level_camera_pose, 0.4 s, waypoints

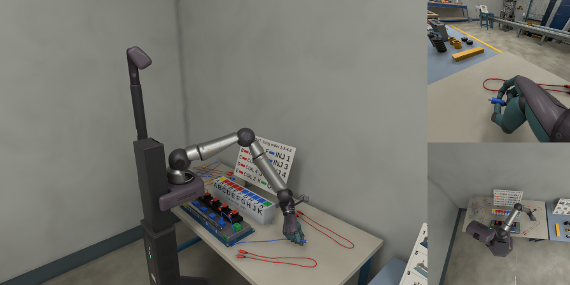R 381 867 1019, 45 87 -23, -45 0 -89, 2, tips 18 34 106, 20 56 109, 7 44 63, -10 42 57, -22 42 51. Base. Camera 903, -1 32 95, 100 4 0
R595717505545587477455500411002t500500500i500500500m500500500r500500500l500500500 B500500500

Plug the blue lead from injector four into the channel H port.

R595716505545587477455500411000t501506496i501490494r500501499
